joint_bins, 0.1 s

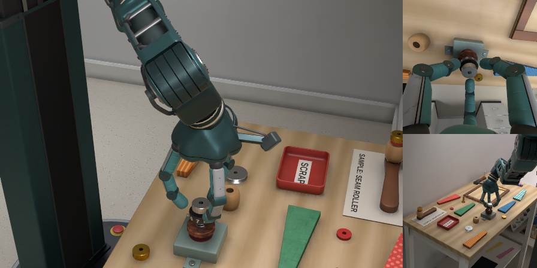R joints 39 43 43 30 -103 61, 486 -278 89, -1 -9 -100, -14 -99 9, 40, tips 0 -27 153, 25 14 153, -24 14 152. Torso joints 835. Base. Camera 853 -910 707, -42 72 -56, 86 51 0

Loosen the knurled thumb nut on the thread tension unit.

131 116 150 136 145 166 68 128 128 128 128 128 128 128 128 128 128 128 128 128
